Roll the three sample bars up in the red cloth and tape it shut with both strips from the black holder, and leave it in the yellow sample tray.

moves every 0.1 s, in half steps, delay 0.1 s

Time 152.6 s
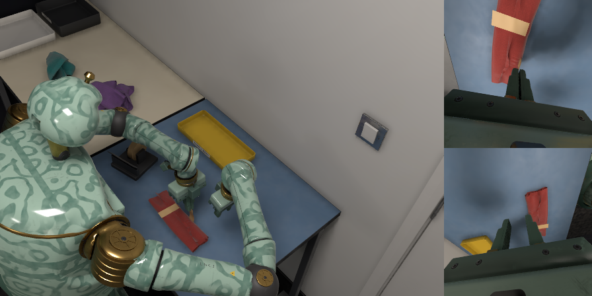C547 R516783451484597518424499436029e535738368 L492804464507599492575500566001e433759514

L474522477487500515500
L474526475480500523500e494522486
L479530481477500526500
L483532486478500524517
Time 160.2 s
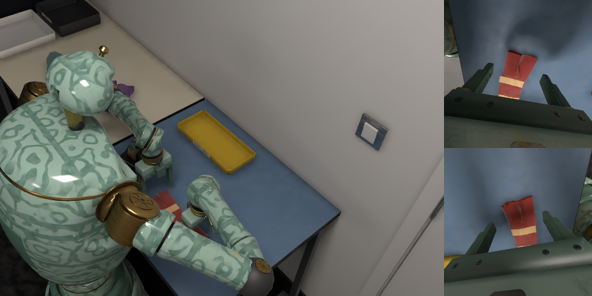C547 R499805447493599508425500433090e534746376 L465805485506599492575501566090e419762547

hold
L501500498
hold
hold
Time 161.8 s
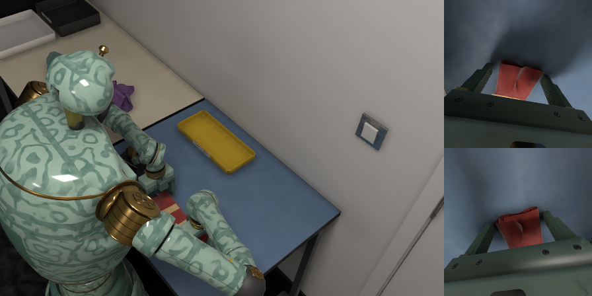C547 R498821447493599508424500435093e530754376 L466822485507599492576500565093e413772542

R500500500500500500460 L500500500500500500460
R498500499500500500460 L500498500500500500460
R498498499500500500490 L500498500500500500490
R500498500500500500490 L500498500500500500490
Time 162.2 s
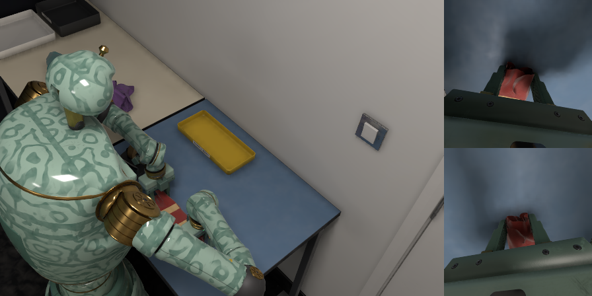C547 R498821447493599508424500435042e530754376 L466822485507599492576500565047e413772542

R500500500500500500490 L500500500500500500490
R501500498500500500490 L498500499500500500490
R499500497500500500490 L498500499500500500490
R498498499500500500490 L500498500500500500490
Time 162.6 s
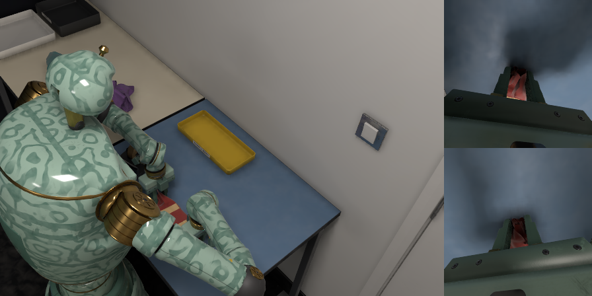C547 R498821447493599508424500435023e530754376 L466822485507599492576500565027e413772542

R500498500500500500490 L500498500500500500490
R500500500500500500492 L500500500500500500491
R500500500500500500493 L498500499500500500491
hold
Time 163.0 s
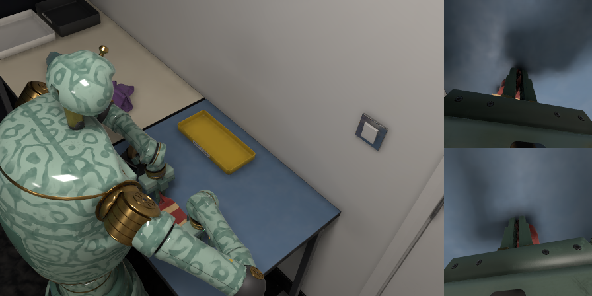C547 R498821447493599508424500435005e530754376 L466822485507599492576500565007e413772542

hold
L500500500
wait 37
R500484500 L500484500e502498501
R500468500 L500466500
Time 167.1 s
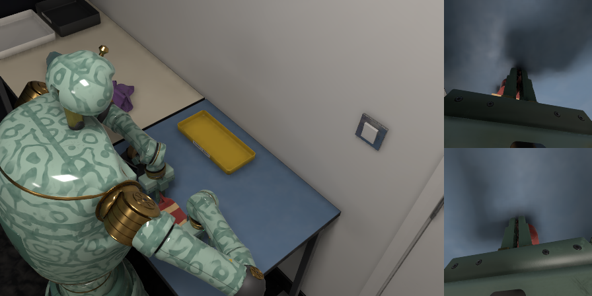C547 R498821447493599508424500435005e530754376 L466822485507599492576500565007e413772542

R499446502501502498495 L499444502500500500495
R500430506 L500432506
R507432525501500498500 L505432523501500498500
R515444547503498499500 L513444544503500497500
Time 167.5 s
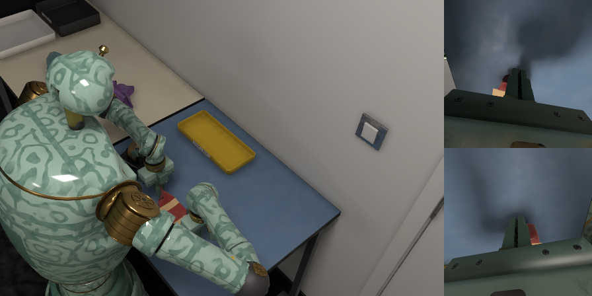C547 R498811447494599508423501436003e532750376 L466811486507599492576500565003e417767545

R520466567503500497500 L519466567506500496500
R525486579504500495500 L523486579506500496500e467488525
R526498584506500494500 L524498583504500495500
R526500584507498492500 L524500583504500493500
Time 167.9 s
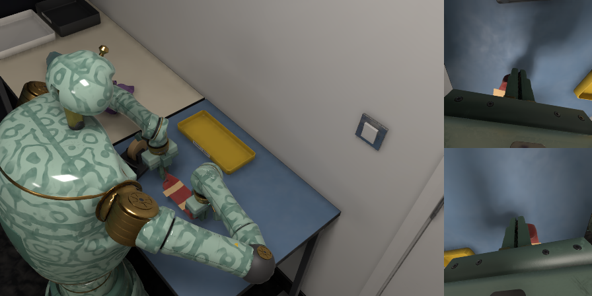C547 R502803460496599510424503435003e536748388 L470803498510599495576496565003e414760552

R526500584507498492500 L524498583506498494500
R526500584506500494500 L525498586506498494500
R527498586506500494500 L526498584506500494500
R527498586506500494500 L524500583506500494500
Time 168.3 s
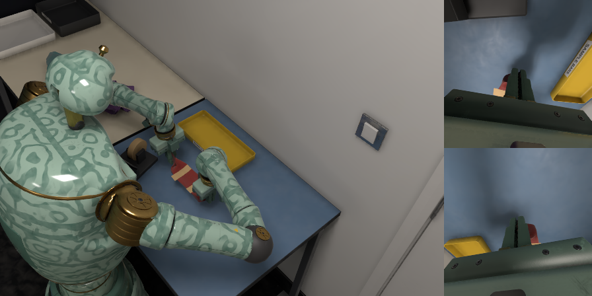C547 R508803478500599513424509435003e536749402 L476803516513599498575491565003e407759555

R528498584506500494500 L524498583507498492500
R528500584508498494500 L524498583507498492500
R528500584509498492500 L524498583506500494500e489502503
R528500584507500492500 L524500583504500493500
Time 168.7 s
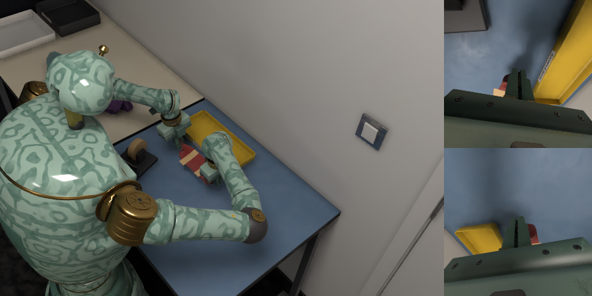C547 R513803496504598517425514435003e533750416 L481803534518598502575485565003e403757557

R528498584506500494500 L524500583504500493500
R528498584506500494500 L524498583506498494500
R528498584507500492500 L526496584506498494500
R528498584507500492500 L526498582506498494500
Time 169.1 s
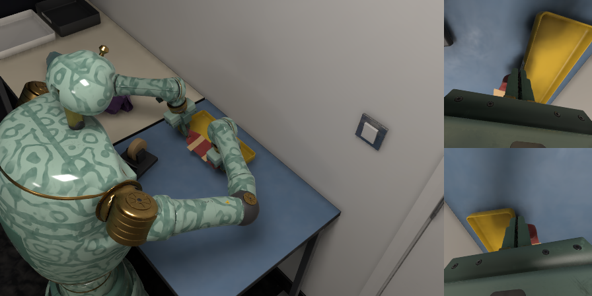C547 R519803514508598520426519435003e528750430 L486804552522597505574480564003e402757558

R528498583507498492500 L524498581506500494500
R527498580506498494500 L523498579506500494500
R520498563506500494500 L518496562506498494500
R514498542506500496500 L513496540
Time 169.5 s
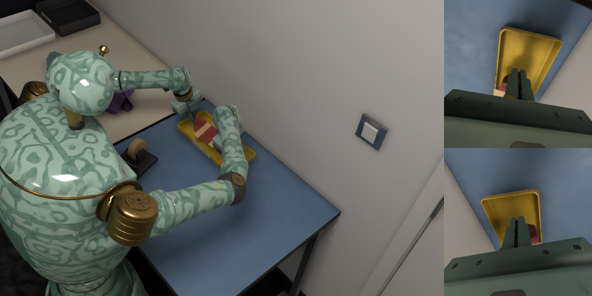C547 R524803531511597524427524436003e519748445 L491804569525596508573475564003e405756558

R508498520 L507496519503500497500
hold
R503500499
R501500498501500498500
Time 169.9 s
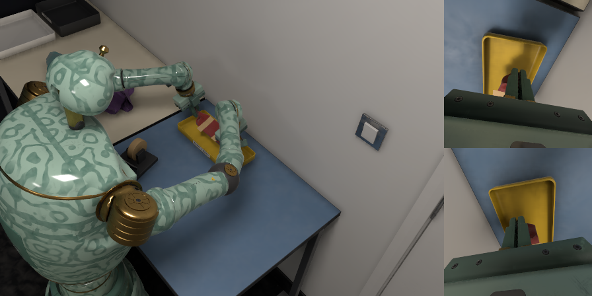C547 R526803537513596526428527436003e516747450 L493804575527596510572473564003e407755557

hold
hold
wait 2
R499508496 L499508496
R498520493 L498520493
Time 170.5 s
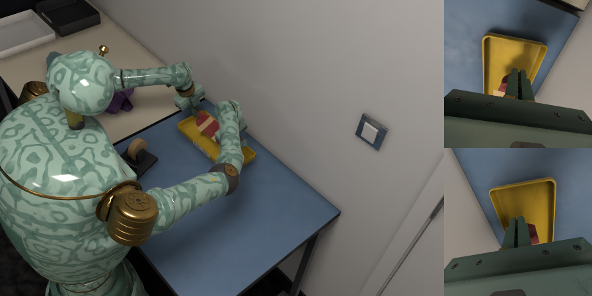C547 R526803537514596526428528436003e516747450 L493804575527596510572473564003e407755557

R499530491 L498532493
R498538493500502500500 L497536495
R499540497 L499540497
R498540499 L498540499
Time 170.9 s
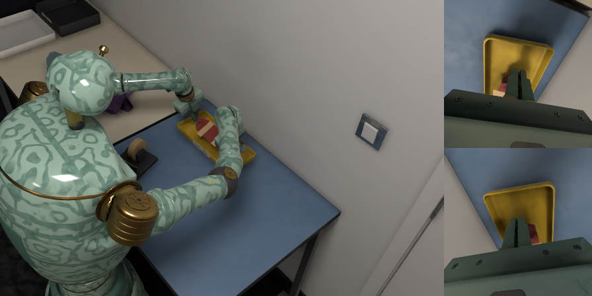C547 R526809536514596526428527437003e515750449 L493810573527596510572473564003e406758556

R501532498 L500532500
R499524497 L498524499
R499512497 L498512499
R498504499
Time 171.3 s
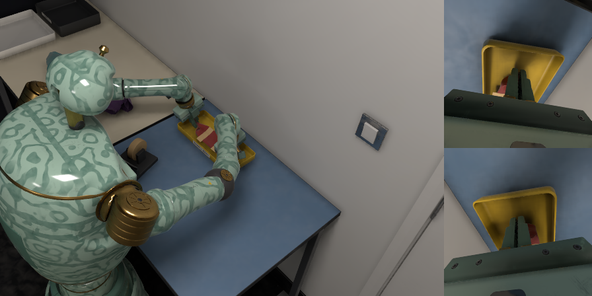C547 R526817536514596526427527437003e513753449 L493817573527596510572473563003e407761554

hold
hold
R500498500500500500540 L501500498500500500540
R500498500500500500540 L501500498500500500540
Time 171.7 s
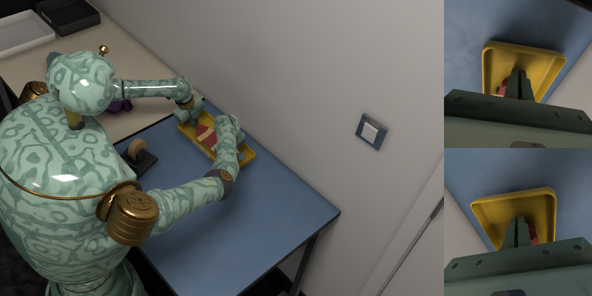C547 R526818536514596526427527437003e512753449 L493818573528596510572472564003e407761554

R500498500500500500540 L498498499500500500540
R499498497500500500511 L498498499500500500517
hold
hold
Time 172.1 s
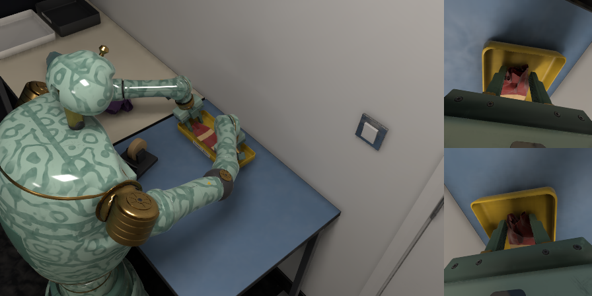C547 R526817536514596526427527437043e512753450 L493818573527596510572473564043e407761554

R500500500
hold
hold
hold
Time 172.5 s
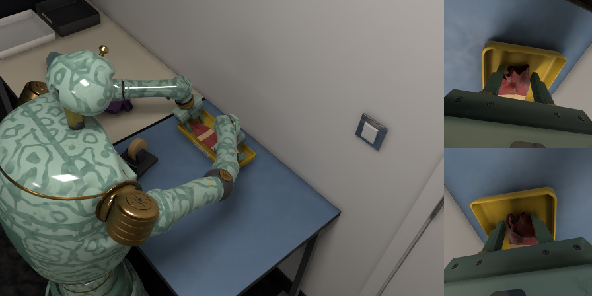C547 R526818536514596526427527437050e512753450 L493818573527596510572473564050e407761554

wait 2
R500496500 L500496500
R500482500 L500482500
R498466499 L500466500
R497446497 L499446497
R496432492 L494432494
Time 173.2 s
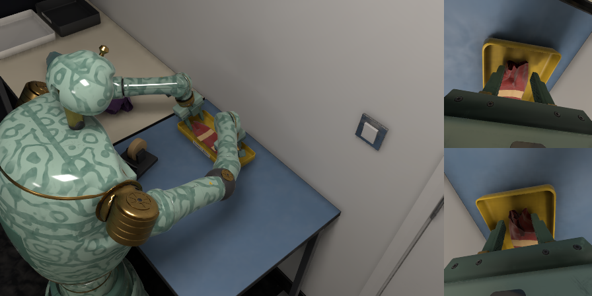C547 R526813536514596526427527437050e513752449 L493813574527596510572473564050e406760555

R491422482 L485422487
R483420469 L475418479
R477418459e543470463 L465416472
R475420454e541466463 L460420468
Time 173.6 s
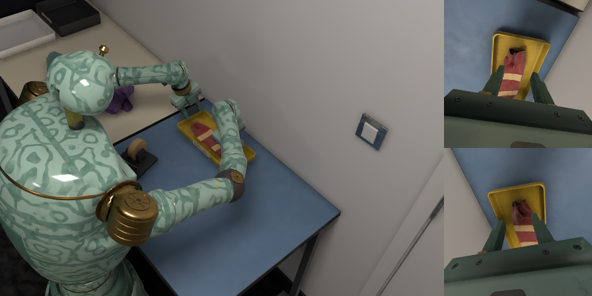C547 R524797531514596526428528437050e520748445 L489797570528595511572472564050e403754559

R479438462 L469440473
R485462474 L479462481
R492484487 L490482491
R497494495
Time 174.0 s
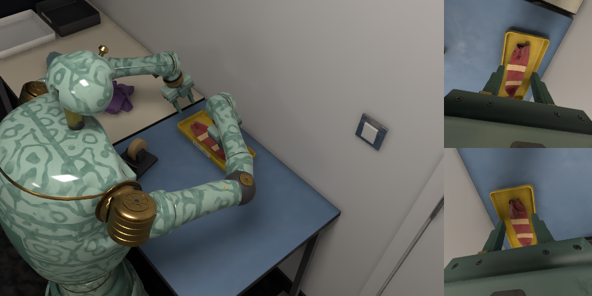C547 R520785524514596526428528437050e526742439 L484786566528595511572472564050e398749563

R498498499500500500500
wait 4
L498498499
hold
hold
R501498498
hold
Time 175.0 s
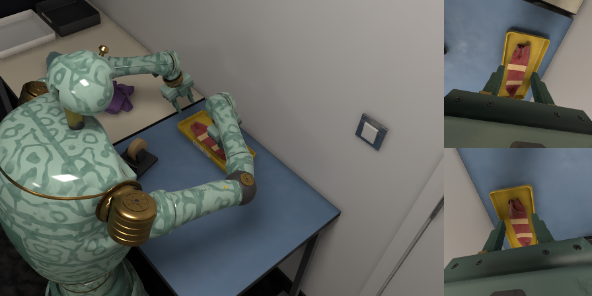C547 R520785524514596526428527437050e527742438 L483785566528596510572473564050e397748563

hold
hold
hold
hold
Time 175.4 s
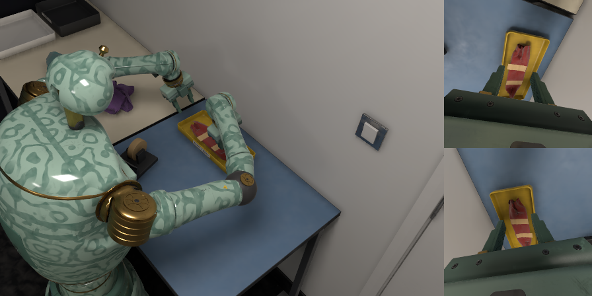C547 R520785524514596526428527437050e527742438 L483785566528596510572473564050e397748563

done
